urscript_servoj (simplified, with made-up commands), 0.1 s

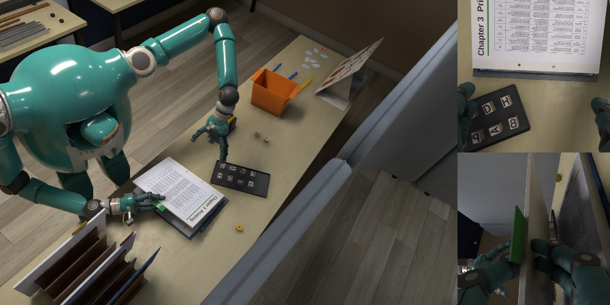R joints 6 9 -32 101 98 -26 84, 369 99 77, 48 88 5, 6 2 -100, 0, tips 0 -12 145, 12 3 144, -12 6 145. L joints 67 112 -73 127 -65 50 -145, 331 343 174, 9 -36 -93, -97 -22 -1, 126, tips 0 75 145, 12 -74 147, -12 -74 147. Torso joints 467. Base. Camera 870 -216 1152, -38 49 -78, 65 75 15
right: servoj([0.1090, 0.1559, -0.5650, 1.7636, 1.7125, -0.4576, 1.4652])
right: rq_move(255)
right: set_thumb([0.000, -0.012, 0.145])
right: set_index([0.012, 0.003, 0.144])
right: set_middle([-0.012, 0.006, 0.145])
left: servoj([1.1634, 1.9518, -1.2740, 2.2201, -1.1380, 0.8696, -2.5324])
left: rq_move(0)
left: set_thumb([0.000, 0.075, 0.145])
left: set_index([0.012, -0.074, 0.147])
left: set_middle([-0.012, -0.074, 0.147])
set_torso([0.467])
set_base([0.000, 0.000, 0.0000])

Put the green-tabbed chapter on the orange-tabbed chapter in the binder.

right: servoj([0.1468, 0.2273, -0.6347, 1.8566, 1.3220, -0.3773, 1.9201])
right: set_thumb([0.000, -0.013, 0.145])
right: set_index([0.012, 0.004, 0.144])
right: set_middle([-0.012, 0.007, 0.145])
left: servoj([1.1619, 1.9526, -1.2758, 2.2190, -1.1363, 0.8680, -2.5364])
set_base([0.000, 0.000, 0.0001])
